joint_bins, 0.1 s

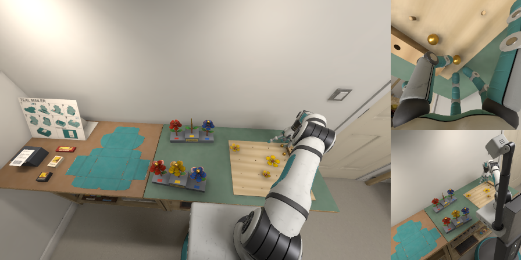R joints 34 73 50 0 58 -20, 652 -398 51, 0 0 -100, 97 -25 0, 31, tips 0 -24 147, 113 -37 129, 14 19 147, -14 19 147, -111 -36 131. Torso joints 802. Base. Camera 21 189 895, 64 4 -76, 7 -100 0

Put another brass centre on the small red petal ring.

128 128 128 128 128 128 49 128 128 128 128 128 128 128 128 128 128 128 128 128 128 128 128 128 128 128
